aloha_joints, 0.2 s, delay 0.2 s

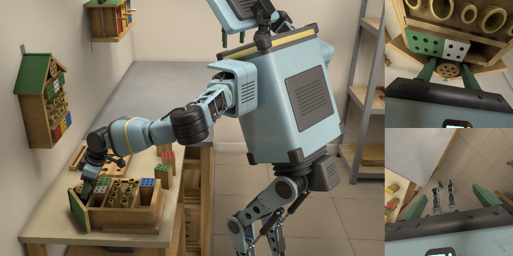R joints 130 37 -65 110 -66 116 -99, 399 -166 1175, 0 0 -100, 0 -100 0, 110. L joints 111 119 -103 96 -97 54 23, 234 752 871, 25 23 -94, -68 73 0, 61. Torso joints 420. Base. Camera -837 1251 1665, 66 -61 -45, -68 -73 -1
[1.929, 2.075, -1.798, 1.668, -1.699, 0.940, 0.396, 0.55, 2.265, 0.640, -1.142, 1.913, -1.146, 2.025, -1.723, 1.00, 0.420, 0.000, 0.000, 0.000]

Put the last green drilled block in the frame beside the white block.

[1.914, 2.089, -1.735, 1.681, -1.683, 0.990, 0.387, 0.55, 2.265, 0.641, -1.142, 1.914, -1.146, 2.025, -1.724, 1.00, 0.420, 0.000, 0.000, 0.000]
